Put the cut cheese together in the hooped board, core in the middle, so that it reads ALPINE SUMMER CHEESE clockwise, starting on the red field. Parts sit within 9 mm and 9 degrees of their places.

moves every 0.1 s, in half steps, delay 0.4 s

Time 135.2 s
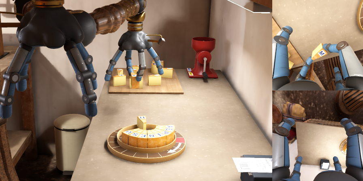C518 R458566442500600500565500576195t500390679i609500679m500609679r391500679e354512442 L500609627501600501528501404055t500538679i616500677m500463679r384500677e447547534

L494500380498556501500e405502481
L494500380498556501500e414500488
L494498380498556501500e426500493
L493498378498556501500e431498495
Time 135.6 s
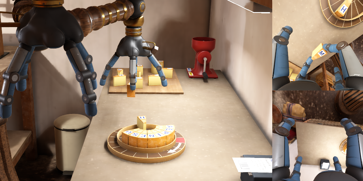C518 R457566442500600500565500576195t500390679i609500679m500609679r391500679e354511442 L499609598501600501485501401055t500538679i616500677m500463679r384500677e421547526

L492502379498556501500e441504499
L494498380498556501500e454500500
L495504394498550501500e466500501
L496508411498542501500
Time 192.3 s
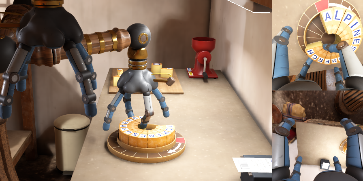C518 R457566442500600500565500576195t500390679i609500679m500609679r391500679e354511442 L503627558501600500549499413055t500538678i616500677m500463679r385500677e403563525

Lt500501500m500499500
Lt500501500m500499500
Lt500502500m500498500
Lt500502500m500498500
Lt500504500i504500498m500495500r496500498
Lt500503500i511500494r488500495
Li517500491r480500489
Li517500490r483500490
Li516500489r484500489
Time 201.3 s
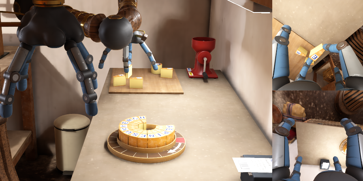C518 R458566443500600500565500576195t500390679i609500679m500609679r391500679e354511442 L495609657500600501489501401055t500538679i620500676m500463679r384500677e475554553

L522498381498502501500
L524498381498504501500e407500459
L524498381497504499500e413498467
L524498381497504499500e419498472
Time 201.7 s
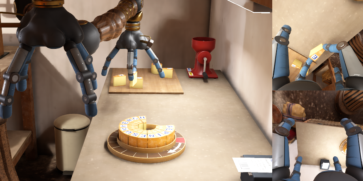C518 R458566442500600500565500576195t500390679i609500679m500609679r391500679e354511442 L500609629501600501488501401055t500538679i620500676m500463679r384500677e450555536

L524498381497504499500e430496479
L524498381e440488484
L524500381497502499500e444456485
L524500387497504499500e461456490
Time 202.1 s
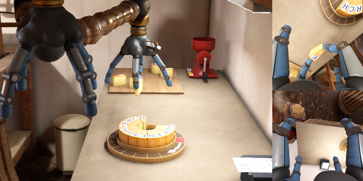C518 R457566442500600500565500576195t500390679i609500679m500609679r391500679e354511442 L505608602500600501485501401055t500538679i620500676m500463679r384500677e430555529

L521502398e475484495
L517510423497502499500e482506497
L511518456e491508499
L505520484
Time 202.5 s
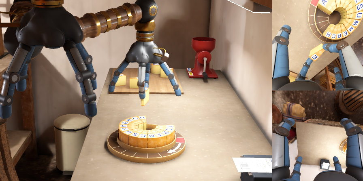C518 R457566442500600500565500576195t500390679i609500679m500609679r391500679e354511442 L510608574500600501483501401055t500538679i620500676m500463679r384500677e418549525

L502510499
hold
hold
hold
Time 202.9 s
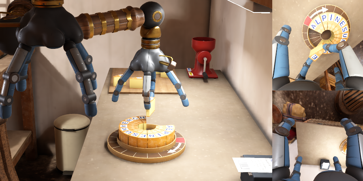C518 R457566442500600500565500576195t500390679i609500679m500609679r391500679e354511442 L513612559500600500482500402055t500538679i620500676m500463679r384500677e414550525

hold
hold
L502500506
hold
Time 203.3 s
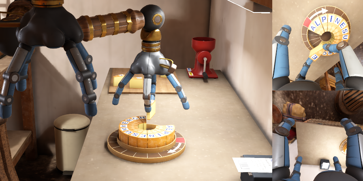C518 R457566442500600500565500576195t500390679i609500679m500609679r391500679e354511442 L513612559501600500482500402055t500538679i620500676m500463679r384500677e414550525

hold
L501498504
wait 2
L499510503
L501526502
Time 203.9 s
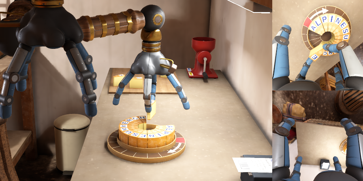C518 R457566442500600500565500576195t500390679i609500679m500609679r391500679e354511442 L513612559501600500482500402055t500538679i620500676m500463679r384500677e415550525

L501532504
L499532504
L497532503
L497530503
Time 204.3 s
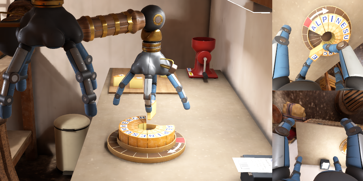C518 R457566442500600500565500576195t500390679i609500679m500609679r391500679e354511442 L513614559501600500482500402055t500538679i620500676m500463679r384500677e415552525

L497526503
L497522503e498508501
L497518503
L499512503
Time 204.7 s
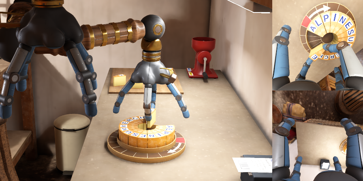C518 R457566442500600500565500576195t500390679i609500679m500609679r391500679e354511442 L513622559501600500482500402055t500538679i620500676m500463679r384500677e415557525

hold
hold
Lt500493497i499500500m500509497
Lt500497499m500504499
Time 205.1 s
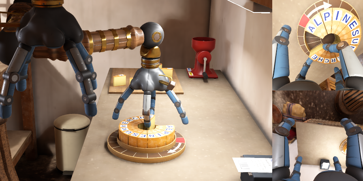C518 R457566442500600500565500576195t500390679i609500679m500609679r391500679e354511442 L513627560501600500482500402055t500538679i620500676m500463679r384500677e414558526

Lt500501500i501500500m500499500
Li501500500
Lt500502500m500499500
Lt500502500m500498500
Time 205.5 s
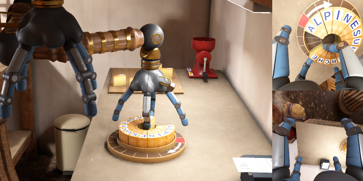C518 R457566442500600500565500576195t500390679i609500679m500609679r391500679e354511442 L513627560501600500482500402056t500538678i619500676m500462679r384500677e414558526

Lt500504500m500496500
Lt500503500i503500498r496500498
Li514500492r485500492
Lt500501500i519500487m500498500r483500491
Li518500487r480500487
L499486504i510500492r484500489
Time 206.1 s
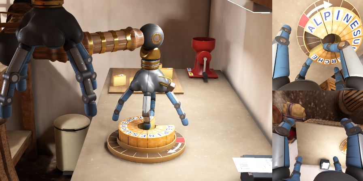C518 R457566442500600500565500576195t500390679i609500679m500609679r391500679e354511442 L513627560501600500482500402065t500543679i620500676m500458679r384500676e414558526

L499468504i509500493r489500492
L499452509500502500500i508500493r494500495
L499444515500504500500r498500498
L496460546498512501500i504500496r498500498e519478500
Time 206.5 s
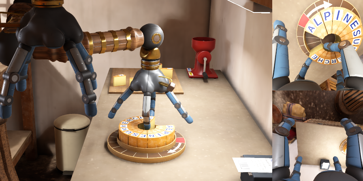C518 R457566442500600500565500576195t500390679i609500679m500609679r391500679e354511442 L513627560501600500482500402068t500544679i636500666m500456679r364500665e414558526

L495484580500522500500i504500496r496500496e531494505
L492498610501530502500i504500496e549504509
L491500627501534502500
L489500634500536500500r496500496
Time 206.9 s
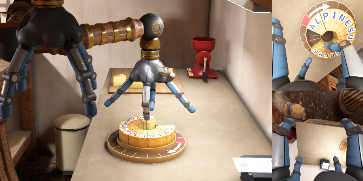C518 R457566442500600500565500576195t500390679i609500679m500609679r391500679e354511442 L512616564501600499477499403068t500544679i643500660m500456679r357500661e416553525

L490500636500538500500
L490500636503538501500e587508528
L489500634503538501500
L489500634503538501500
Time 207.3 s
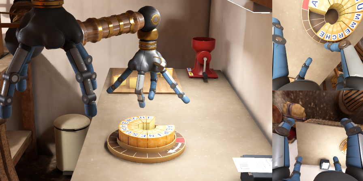C518 R458566443500600500565500576195t500390679i609500679m500609679r391500679e354511442 L511616587501600499457499410068t500544679i643500661m500456679r357500660e428554528

L490500636503536501500
L490500636502536499500
L489500634502538499500e603504571
L489500634503538501500
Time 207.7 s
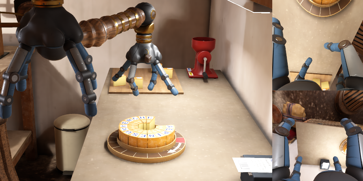C518 R457566442500600500565500576195t500390679i609500679m500609679r391500679e354511442 L508616616501600499432499427068t500544679i643500661m500456679r357500660e449556536

L489500634503536501500
L489500634502536499500
L489500632502538499500
L490506623502536499500e572510603
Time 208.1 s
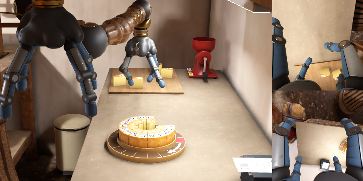C518 R458565443500600500565500576195t500390679i609500679m500609679r391500679e354511442 L506616646501600499414500449068t500544679i643500661m500456679r357500660e474556553

L490514611502532499500e557508591
L493522576502522499500e533516561
L496526539502510499500
L497516516502504499500
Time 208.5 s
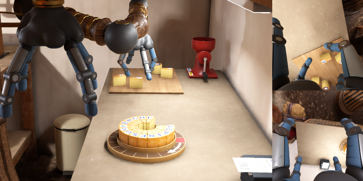C518 R458565443500600500565500576195t500390679i609500679m500609679r391500679e354511442 L504616675500600499403500476068t500544679i643500661m500456679r357500660e494558577

L497504503
hold
L497498499502500499500
L498500501
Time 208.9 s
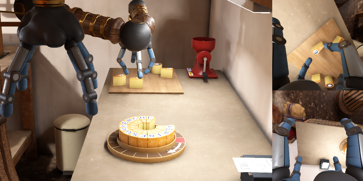C518 R458565443500600500565500576195t500390679i609500679m500609679r391500679e354511442 L503621690500600499401500490068t500544679i643500661m500456679r357500660e500561588

L498510501
L498520501
L500526500
L499526498
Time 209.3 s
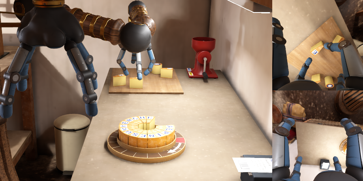C518 R458566443500600500565500576195t500390679i609500679m500609679r391500679e354511442 L503622690500600500400500490068t500544679i643500661m500456679r357500660e499561587

L497518499
L498510501
L498504501
hold
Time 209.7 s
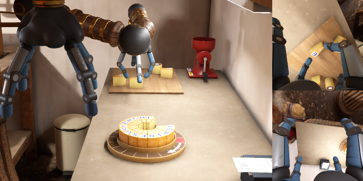C518 R458565443500600500565500576195t500390679i609500679m500609679r391500679e354511442 L503626690500600500400500490068t500544679i643500661m500456679r357500660e499565587

hold
hold
hold
L496498499
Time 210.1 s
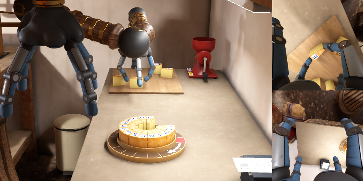C518 R458565443500600500565500576195t500390679i609500679m500609679r391500679e354511442 L503629689500600500400500490068t500544679i643500661m500456679r357500660e498566587

L495498497
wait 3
Lt500496500i503500497m500505500r497500497
Lt500495500m500506500
Lt500495500m500506500
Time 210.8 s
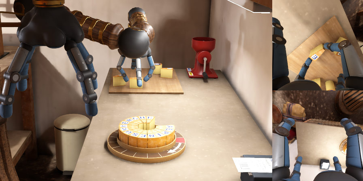C518 R458565443500600500565500576195t500390679i609500679m500609679r391500679e354511442 L503629689500600500400500490068t500544679i643500661m500456679r357500660e498566587

Lt500495500m500506500
Lt500499500m500502499
Lt500497499i503500497m500506498r497500497
Lt500494497i500500499m500510495r501500500
Lt500492497i496500503m500513495r505500504
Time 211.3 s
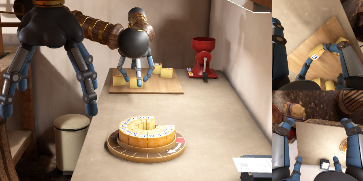C518 R458565443500600500565500576195t500390679i609500679m500609679r391500679e354511442 L503629689500600500400500490057t500538679i642500662m500461680r358500661e498566587

L498492501i494500505r507500505
L498474501t500492497i495500504r505500504
L496452501i497500502r503500502e504468494
L496430501i497500502r501500500
L498420494
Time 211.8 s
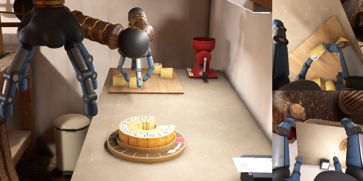C518 R458565443500600500565500576195t500390679i609500679m500609679r391500679e354511442 L503628689500600500400500490055t500538679i633500668m500463678r368500669e498566587

L499430484500496500500i497500502r504500502e496460480
L502452461500492500500r507500504e482434451
L507476424500484500500r508500504e457448421
Re506504500 L511492393500478500500e434484395
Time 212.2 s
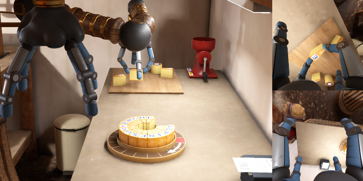C518 R458565443500600500565500576195t500390679i609500679m500609679r391500679e354511442 L503615689500600500400500490055t500538679i631500670m500463678r371500670e500558587

L512498376501476502500r505500503e416504385
L512500370499474503500r506500503e409510391
L514498369498474501500e404506399
L512500372498474501500t500491497r502500501e397510405
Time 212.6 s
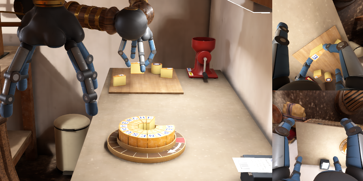C518 R458565443500600500565500576195t500390679i609500679m500609679r391500679e354510441 L505608673501600500402501479055t500538679i628500671m500463678r379500674e491548571

L514496371497474499500r501500500e394506415
L514500371497474499500e397504429
L514500371498474501500e400506440
L516498370498474501500e403504448
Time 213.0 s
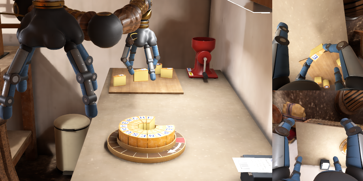C518 R458566443500600500565500576195t500390679i609500679m500609679r391500679e354511442 L508608644500600501409500459055t500538679i628500672m500463678r384500677e470550549

L515500373497474499500e410500458
L515500373497474499500e417500466
L515498373497474499500e424498473
L515498373497474499500e432498478
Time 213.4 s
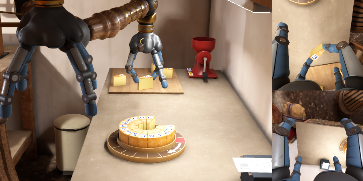C518 R458566442500600500565500576195t500390679i609500679m500609679r391500679e354511442 L511608615500600501419500441055t500537679i628500672m500463679r385500677e447551535

L517500372497474499500e444496485
L518500376497474499500
L516502387497476499500
L512510410497482499500
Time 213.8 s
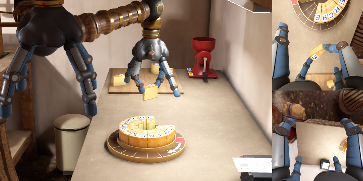C518 R457566442500600500565500576195t500390679i609500679m500609679r391500679e354511442 L515608586500600501433501426055t500537679i628500672m500463679r385500677e429551528

L507518445497490499500
L505522477497496499500
L503512497
L501502504498500501500
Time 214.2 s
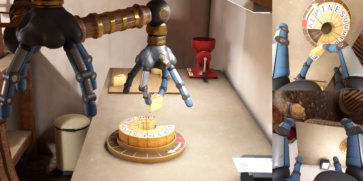C518 R457566442500600500565500576195t500390679i609500679m500609679r391500679e354511442 L518610559500600501448501415055t500537679i628500672m500463679r385500677e420551526

hold
hold
hold
hold
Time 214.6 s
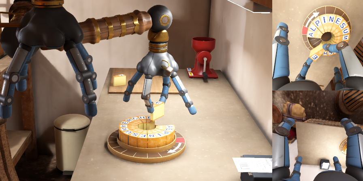C518 R458566442500600500565500576195t500390679i609500679m500609679r391500679e354511442 L518612557500600501449500414055t500537679i628500672m500463679r385500677e419553526

L502500506
hold
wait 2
L499512503e507502502
L499528504498500501500e503510501
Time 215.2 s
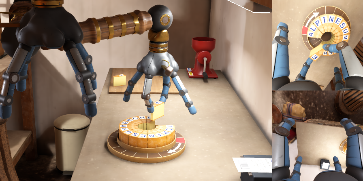C518 R457566442500600500565500576195t500390679i609500679m500609679r391500679e354511442 L518612557500600500449500414055t500537679i628500672m500463679r385500677e420553526

L499534503e505514503
L499532504
L499530503
L497530503
